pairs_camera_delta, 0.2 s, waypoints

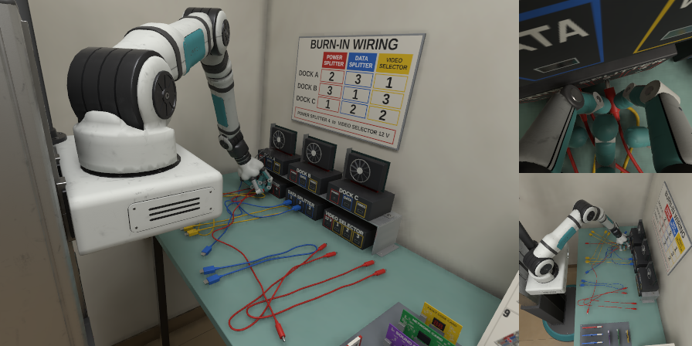R 14 64 1173, 46 74 49, -47 67 -58, 19, tips 0 -4 139, 19 3 141, 16 22 108, 12 -17 93, -25 -8 108. Base. Camera 1305, 6 -93 -36

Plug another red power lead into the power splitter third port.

position x=-6 y=+0 z=-5 rotation rx=-0.3 ry=-0.3 rz=+0.4 grip=-1 thumb thumb_x=+0 thumb_y=+7 thumb_z=-6 index index_x=-16 index_y=-10 index_z=-6 middle middle_x=+0 middle_y=+0 middle_z=+0 ring ring_x=+0 ring_y=+0 ring_z=+0 little little_x=+0 little_y=-1 little_z=+1 | base forward=+0 left=+0 turn_left=+0.0
